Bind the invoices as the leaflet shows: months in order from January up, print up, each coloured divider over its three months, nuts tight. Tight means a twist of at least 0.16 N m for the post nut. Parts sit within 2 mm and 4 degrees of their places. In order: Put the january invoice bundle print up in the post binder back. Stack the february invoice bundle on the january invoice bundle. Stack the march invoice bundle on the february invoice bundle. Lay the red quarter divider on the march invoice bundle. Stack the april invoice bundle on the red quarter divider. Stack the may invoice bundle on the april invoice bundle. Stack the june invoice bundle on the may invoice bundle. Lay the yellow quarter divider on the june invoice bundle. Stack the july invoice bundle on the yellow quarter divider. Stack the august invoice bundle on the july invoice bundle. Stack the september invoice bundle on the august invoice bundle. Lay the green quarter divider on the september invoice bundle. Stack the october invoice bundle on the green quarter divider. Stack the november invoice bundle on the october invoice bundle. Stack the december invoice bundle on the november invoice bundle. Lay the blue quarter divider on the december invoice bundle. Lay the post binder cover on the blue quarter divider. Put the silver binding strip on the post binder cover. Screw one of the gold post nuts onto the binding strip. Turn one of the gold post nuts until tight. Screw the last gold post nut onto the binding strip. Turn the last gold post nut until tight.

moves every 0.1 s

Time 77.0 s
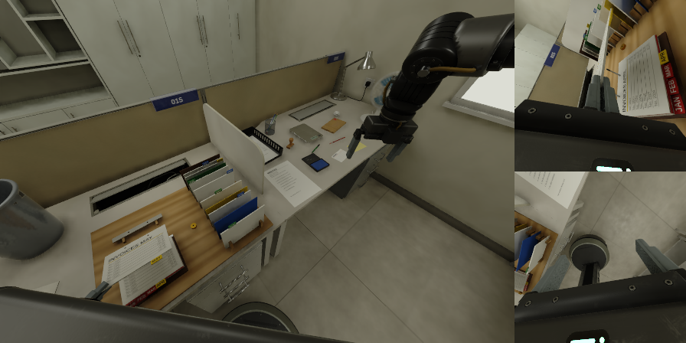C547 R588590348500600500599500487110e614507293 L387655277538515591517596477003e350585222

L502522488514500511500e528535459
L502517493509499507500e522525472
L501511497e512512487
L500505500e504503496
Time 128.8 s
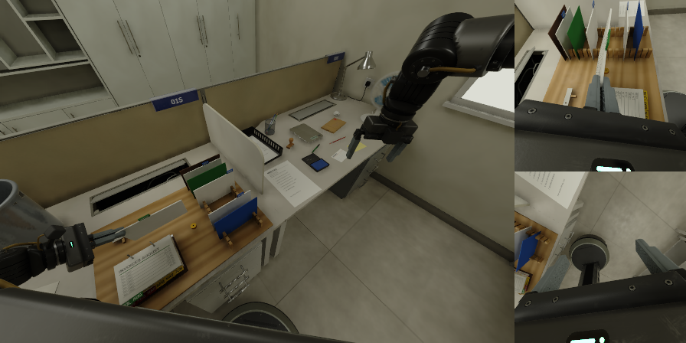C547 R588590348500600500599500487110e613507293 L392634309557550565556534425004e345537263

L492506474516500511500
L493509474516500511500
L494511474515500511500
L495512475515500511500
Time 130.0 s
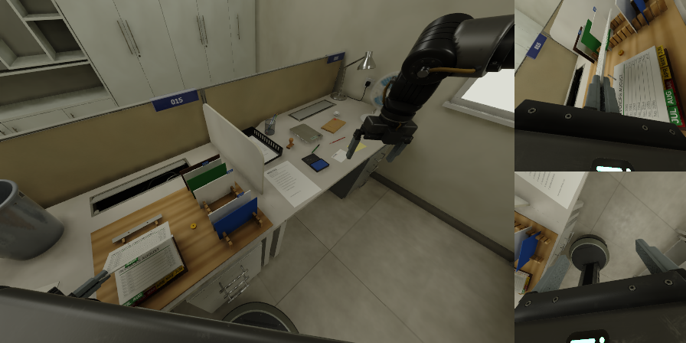C547 R588590348500600500599500487110e613507293 L387648282541526587529587460004e344574237

L499522480515499511500e515536452
L500523483516499512500e521536451
L501523486515500512500e525537453
L501523489514500511500e528535459
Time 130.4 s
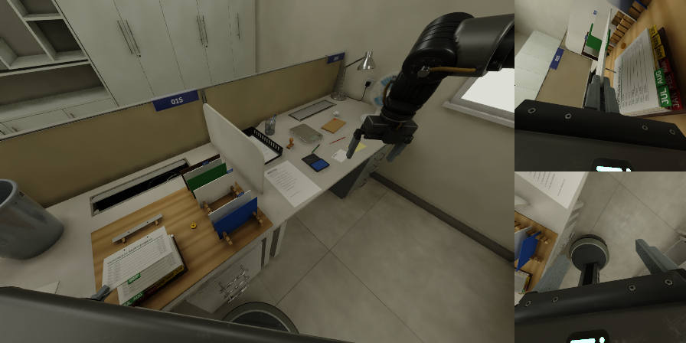C547 R588590348500600500599500487110e614507293 L387658275538511592513598482004e353589217

L501517493509499507500e522525473
L501511497e513513486
L500505500e504503496
Le501501499
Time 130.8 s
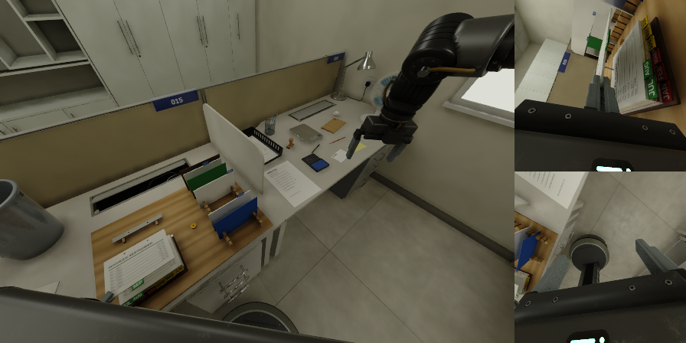C547 R588590348500600500599500487110e613507293 L387663273536507593507599490003e359596209

hold
hold
L501503500501501499500
L502507500502501499500e509509493
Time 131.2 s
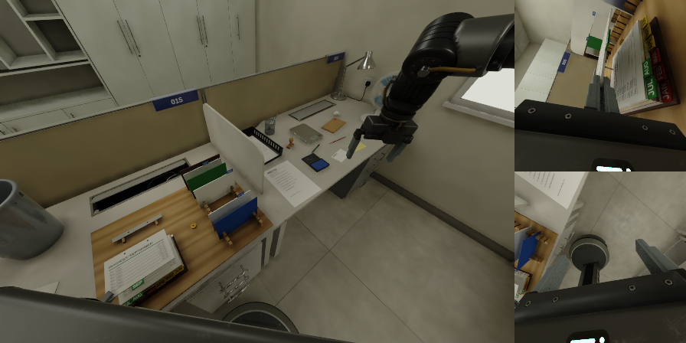C547 R588590348500600500599500487110e613507293 L387664273537506593507599490003e359597209

L501509500e510509491
L500509500e509507492
L500508500e508507494
L500508500e508506494
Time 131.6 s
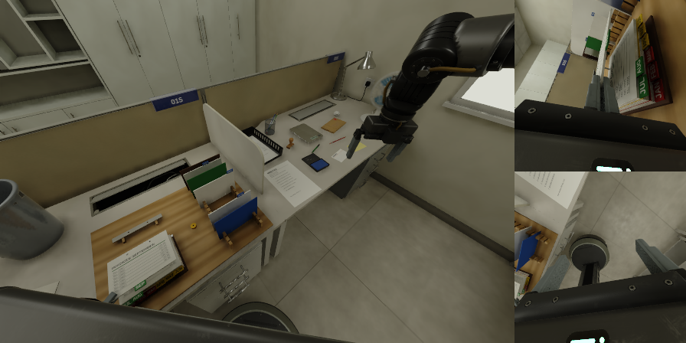C547 R588590348500600500599500487110e613507293 L387667273537505593508599492003e363601205

L500505500
hold
hold
hold
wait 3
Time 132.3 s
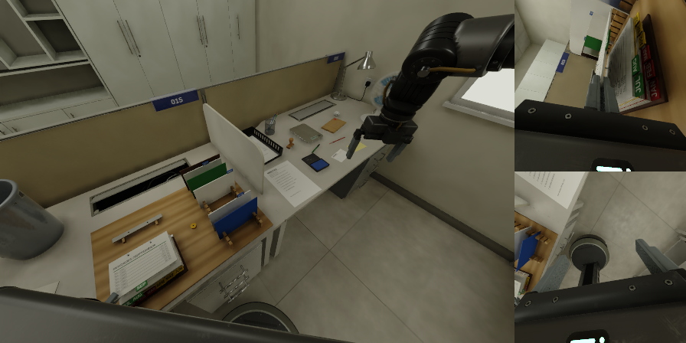C547 R588590348500600500599500487110e613507293 L387669273537505593508599491003e364602204

hold
L500507500
L500515500
L500515500
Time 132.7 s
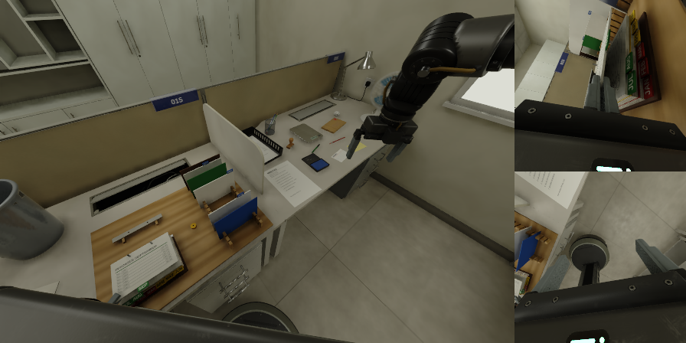C547 R588590348500600500599500487110e613507293 L387673273537505593508599492003e367605204

L500510500498500499500
L501505500
hold
hold
hold
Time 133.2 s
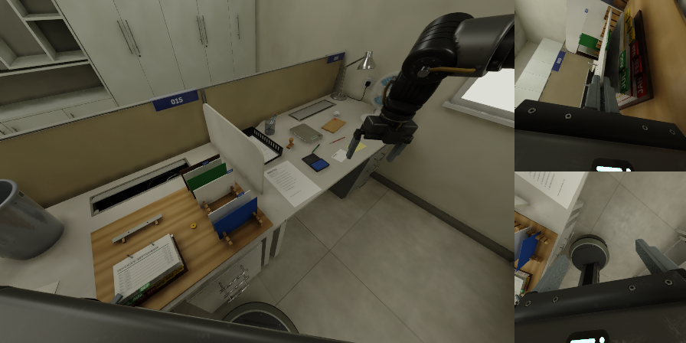C547 R588590348500600500599500487110e613507293 L387675273537506593508599490003e368607204

L500499500500500500513
hold
hold
hold
